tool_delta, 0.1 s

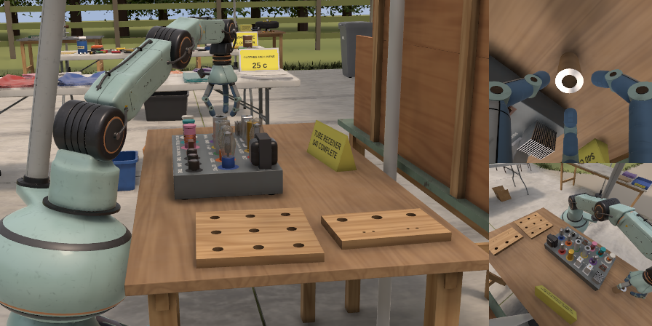R -73 342 1937, 0 100 2, 93 -1 38, 56, tips 0 -36 147, 31 18 147, -31 18 147. Base. Camera 459, 0 26 97, 100 2 0

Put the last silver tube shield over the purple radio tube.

R500500512499501500494t500506500i495497500m504497500
